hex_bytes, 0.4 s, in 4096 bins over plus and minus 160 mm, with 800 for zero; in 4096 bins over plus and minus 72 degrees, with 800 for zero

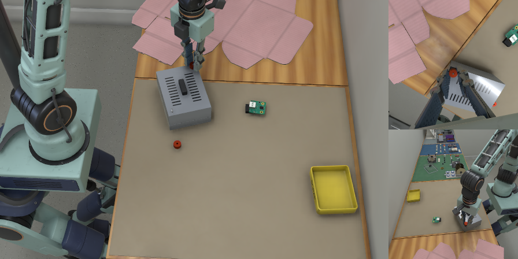R -13 1085 966, 0 100 0, 76 0 -65, 19. Base. Camera 1176, -1 82 57, 100 1 0

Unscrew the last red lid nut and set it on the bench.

8007FD7F380980B28AFF5800800800
